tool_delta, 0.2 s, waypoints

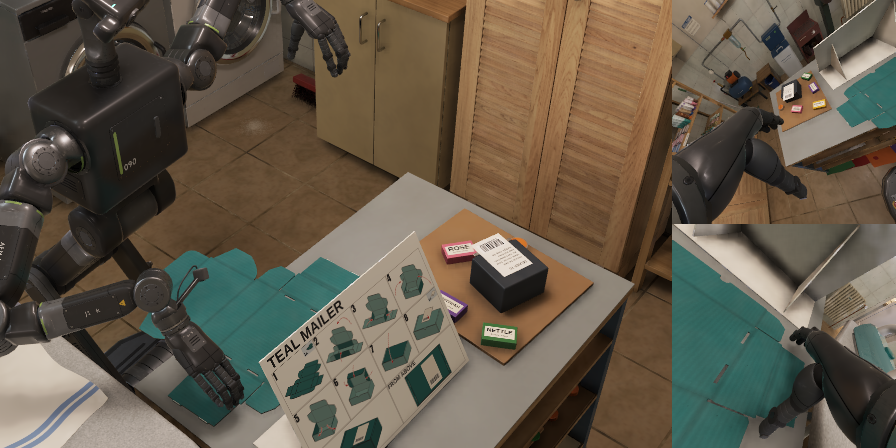R -261 1389 1130, 0 100 0, 78 0 -63, 96, tips 15 -25 115, 21 121 113, 4 124 113, -13 126 109, -29 121 88. L -61 1023 1689, 0 100 0, -82 0 58, 96, tips 15 12 123, 21 -106 124, 4 -106 125, -13 -107 122, -28 -104 102. Base. Camera 2279, -1 66 75, 100 1 0

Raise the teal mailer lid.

R500500511500500500500t500493496i500504498m500502499r500500500l500500499 L500500500500500500500 B499500500
